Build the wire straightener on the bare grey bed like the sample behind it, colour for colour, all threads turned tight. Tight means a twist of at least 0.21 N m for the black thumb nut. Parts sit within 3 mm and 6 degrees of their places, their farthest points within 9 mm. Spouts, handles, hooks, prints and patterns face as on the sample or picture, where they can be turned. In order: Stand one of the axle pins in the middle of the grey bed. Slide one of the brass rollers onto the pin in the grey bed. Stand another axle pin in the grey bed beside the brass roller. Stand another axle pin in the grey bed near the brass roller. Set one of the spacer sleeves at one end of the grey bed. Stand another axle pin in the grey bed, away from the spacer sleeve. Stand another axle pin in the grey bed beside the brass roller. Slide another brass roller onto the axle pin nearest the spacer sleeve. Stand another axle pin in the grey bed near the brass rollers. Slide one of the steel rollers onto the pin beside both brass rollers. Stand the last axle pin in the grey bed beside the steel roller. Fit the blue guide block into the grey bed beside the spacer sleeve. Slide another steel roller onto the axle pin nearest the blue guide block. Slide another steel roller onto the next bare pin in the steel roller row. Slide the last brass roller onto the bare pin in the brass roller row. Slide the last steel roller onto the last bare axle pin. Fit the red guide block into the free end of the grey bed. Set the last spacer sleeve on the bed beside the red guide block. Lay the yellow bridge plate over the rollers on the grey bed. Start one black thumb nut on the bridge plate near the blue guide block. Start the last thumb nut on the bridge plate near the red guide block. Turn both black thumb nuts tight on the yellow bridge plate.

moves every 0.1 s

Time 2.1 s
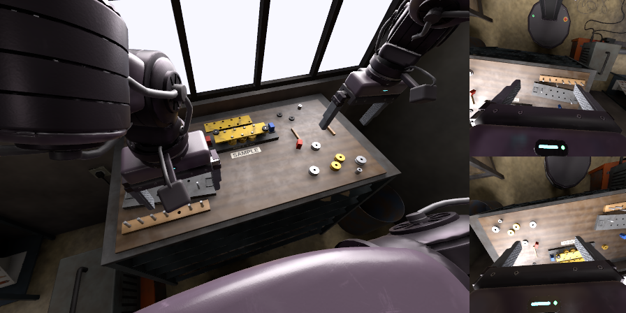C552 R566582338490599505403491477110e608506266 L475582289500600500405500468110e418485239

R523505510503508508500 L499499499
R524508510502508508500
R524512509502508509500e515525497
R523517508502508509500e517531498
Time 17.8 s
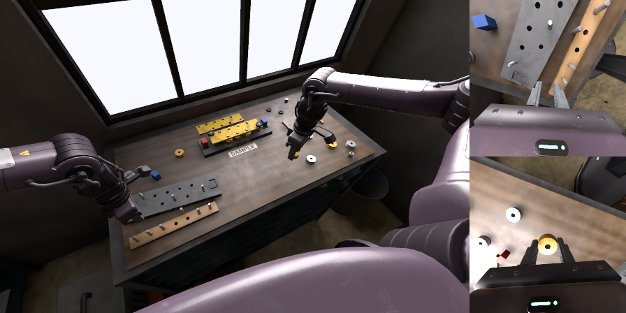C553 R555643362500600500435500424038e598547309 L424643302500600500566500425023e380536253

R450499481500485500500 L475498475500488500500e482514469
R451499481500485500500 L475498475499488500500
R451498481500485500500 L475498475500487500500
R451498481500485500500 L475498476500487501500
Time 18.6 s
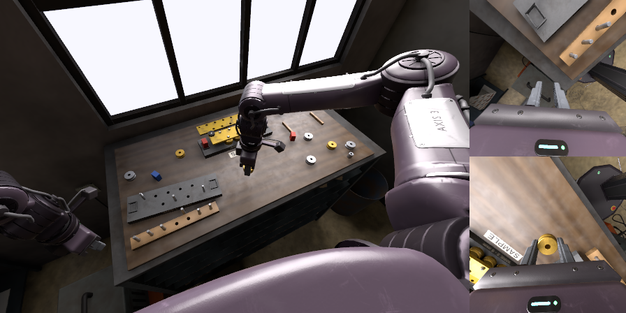C552 R508644345500600501480501402038e573546323 L402643281500600500590500456023e369544221

R453499482500485500500 L489500488500494500500
R453499482500485500500 L494499493
R453499482500484500500e452498504
R452499482500484501500 L501499499e501499505
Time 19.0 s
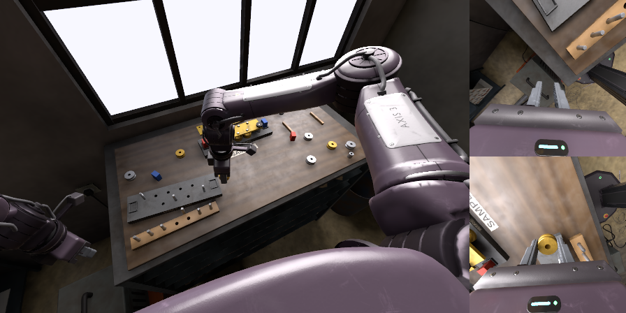C552 R486643337501600500505500400038e554545327 L398642278500600500592500461023e369546216

R453498482500485501500 L501499499500499500500e501496506
R453498481500485501500 Le500496504
R453500481500485500500
R453499483500485500500
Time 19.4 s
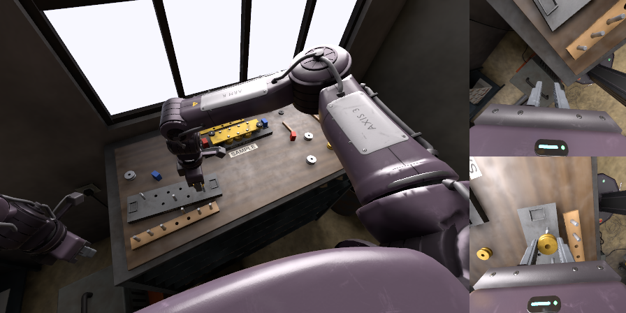C552 R465644329500600500528500404038e533546325 L399643278500600500592500462023e369545216

R455500483500485500500
R463503485500487501500 L502499499
R474506489500491501500
R487505494501494501500
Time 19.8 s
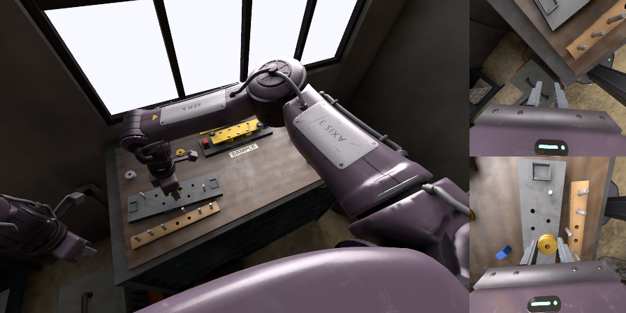C552 R448645323501600500546500411038e517548319 L399643278500600500592500462023e370545216

R497502498
hold
hold
hold
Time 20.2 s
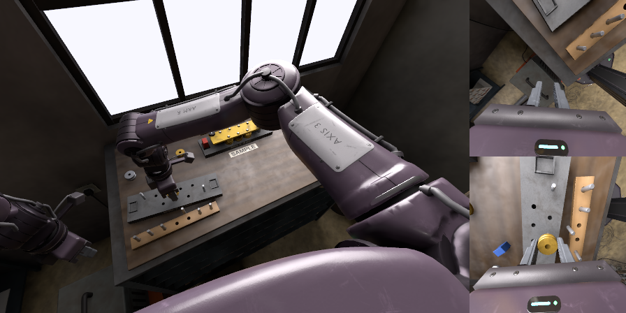C552 R446646323500600501548501412038e515549318 L399643278500600500592500462023e370545216

hold
hold
R503499500
hold
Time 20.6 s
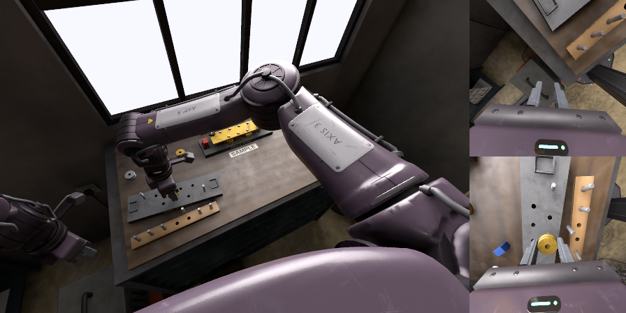C552 R447646323500600501548501412038e516549318 L399643278500600500592500462023e370545216

hold
hold
hold
R501502498499500500500
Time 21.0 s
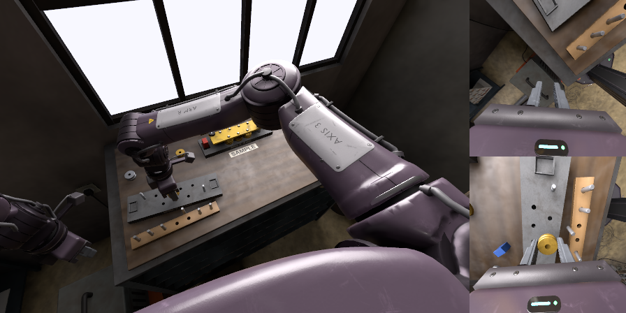C552 R447646323500600500548500412038e516549318 L399643278500600500592500462023e370545216

R500505497
R500506497
R501506499
R502509500
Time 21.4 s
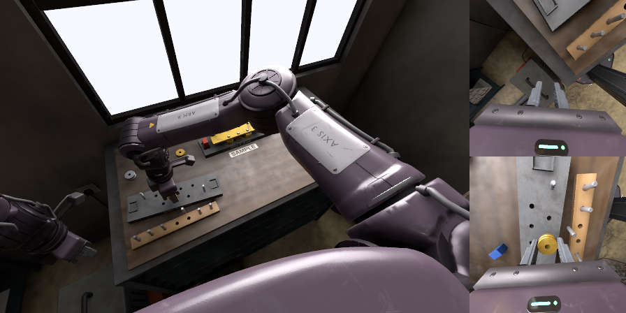C552 R446650323500600500548500412038e515551318 L399643278500600500592500462023e370545216

R502513499
R501514499
R501513500
R501510499
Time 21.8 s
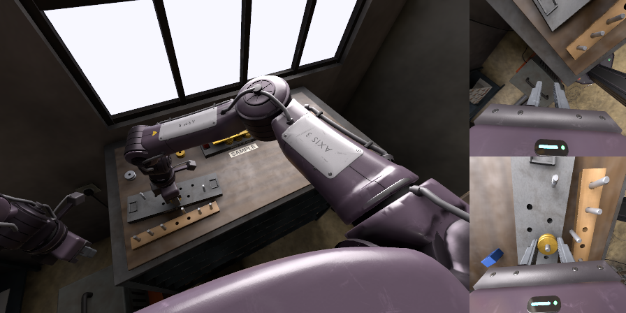C552 R446657323500600500548499412038e514555317 L399643278500600500592500462023e370545216

R502505499
R502501499
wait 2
R502500499500500500511
hold
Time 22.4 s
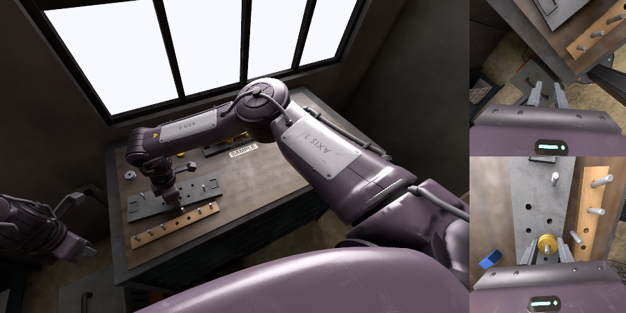C552 R446658323500600500548500412038e513556317 L399643278500600500592500462023e370545216

hold
hold
hold
hold
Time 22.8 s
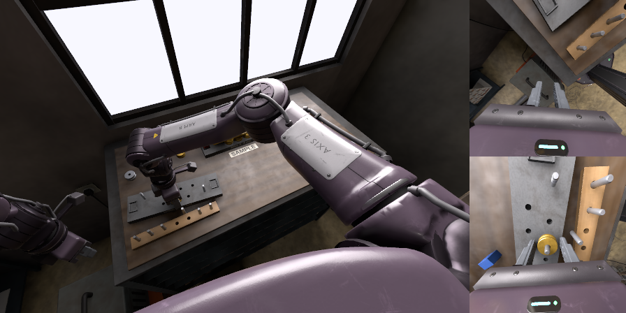C552 R446658323500600500548500412049e513556317 L399643278500600500592500462023e370545216

R501495499
R501489499
R501482500
R501475500
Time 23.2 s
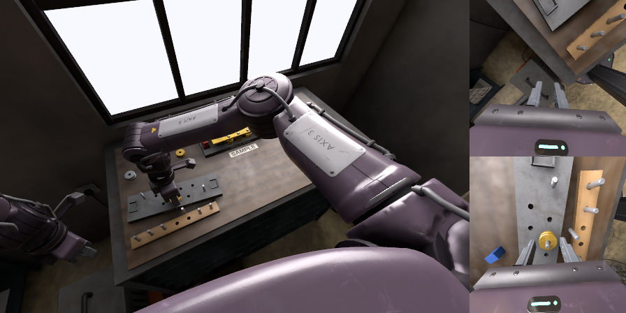C552 R446653323500600500548500412049e514553318 L399643278500600500592500462023e370545216

R510475501500500500483 L507499503500502501500
R524481505e521484510 L517499509500505501500
R538488509500499500500 L529499515500507500500
R548494512 L539499522500510500500
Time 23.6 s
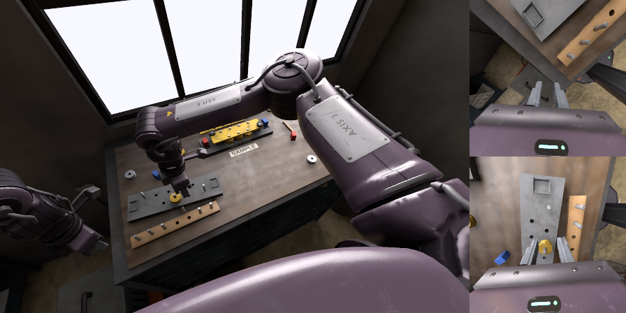C552 R458644326500600500549500413032e525546322 L408642283500600500589500454023e371543225

R552497513 L544500526500512500500
R552498513500499500500 L545501525500512500500e518492555
R551497512 L545501524500512500500
R550497511500499500500 L544501524500512500500
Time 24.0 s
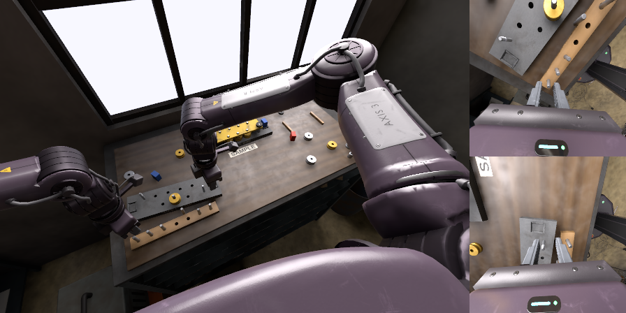C553 R477644331499600500550500413032e545544326 L424643293499600500580501440023e377540248

R551498512e543493499 L544502524500512499500
R552497513500499499500 L545501525500512499500
R551498512 L544501525501512500500
R550499512500499500500 L542502524501512500500e535501536
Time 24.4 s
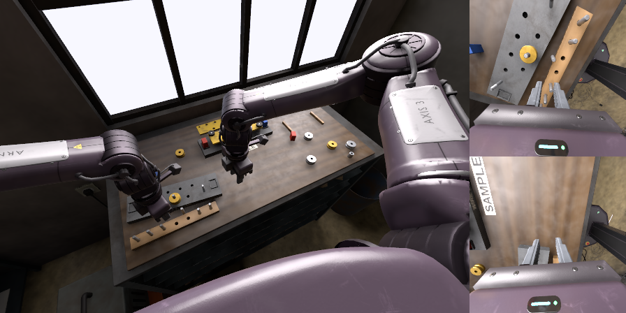C552 R503643337500600500551500414032e566541324 L446644305499600500566500424023e390541267

R542498510 L535504520500510500500
R531498507 L524507513500507500500
R518499503 L512507506501504499500
L503504501
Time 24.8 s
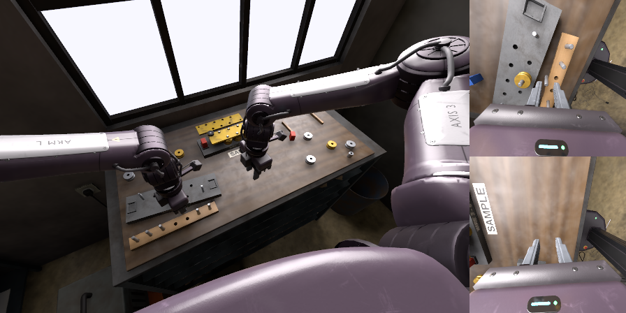C553 R514643340499600500551500414032e577541320 L455647311500600500558500419023e400542276

hold
L498499498500500500500
hold
hold
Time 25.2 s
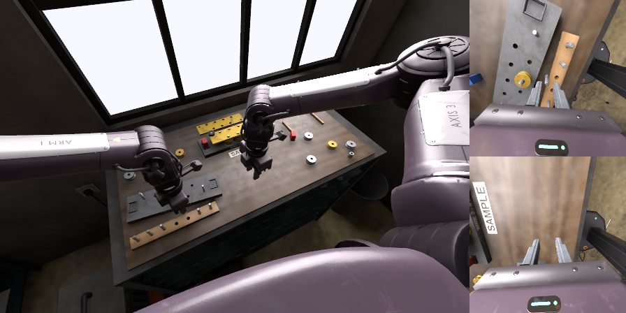C552 R514643340500600500551500414032e578541321 L455647311500600500558500419023e401542276

L499508499
L497517499
L497515498
L498509499
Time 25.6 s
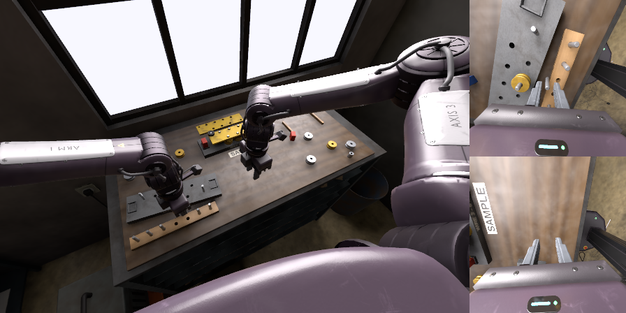C553 R514643340500600500551500414032e578541320 L455653311500600500558500419023e401545277

hold
R500499498500499500500
L500499498500500500477
hold
hold
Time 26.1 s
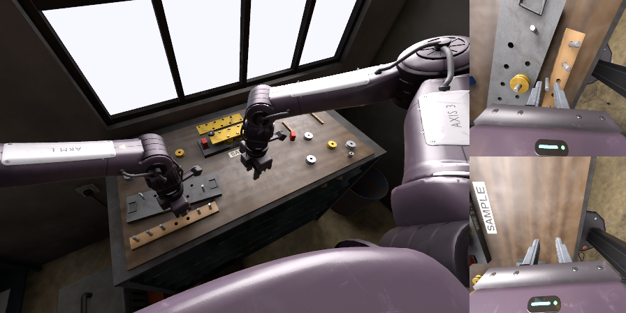C552 R514643340500600500552500415032e578541321 L454654311500600500558500418023e401546277

hold
hold
hold
hold
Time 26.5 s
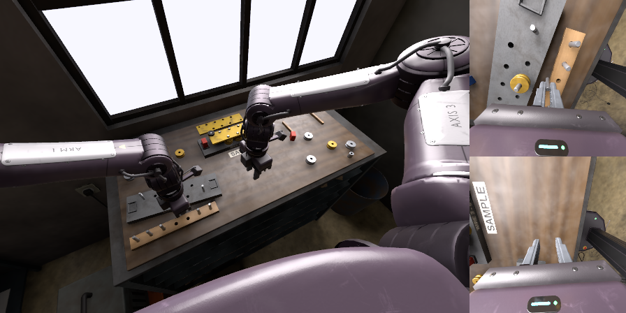C552 R514643340500600500552500415032e578541321 L455654311500600500558500419008e401546277

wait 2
L499496499
L499491499
L500485499
L500480500500499500500
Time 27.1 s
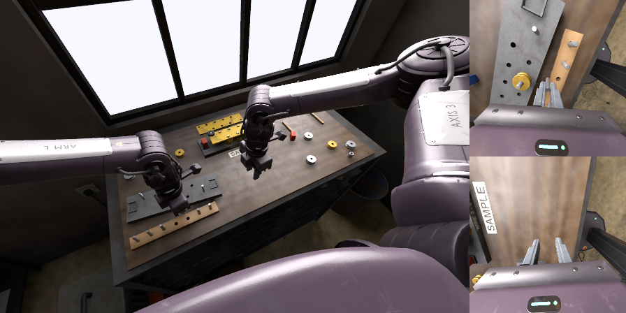C553 R514643340500600500552500415032e578541320 L454651311500600500558500419008e400544276

L498473505500495500500
L496469513500489500500
L492475526500486500500
L488485537500484500500
